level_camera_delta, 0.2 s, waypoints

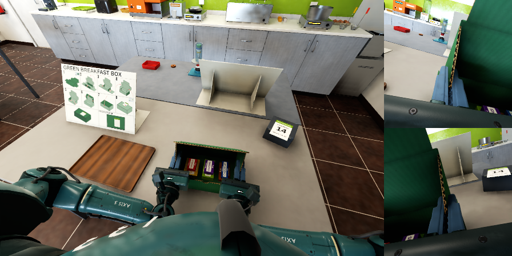R 166 476 298, 24 -4 97, 97 2 -24, 3. L -51 477 340, 15 -2 99, 99 -2 -16, 3. Base. Head 12 45. Camera 602, 0 71 71, 100 0 0

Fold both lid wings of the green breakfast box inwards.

R496503499498499499501 L504502498499502501501 B500500500 E499499
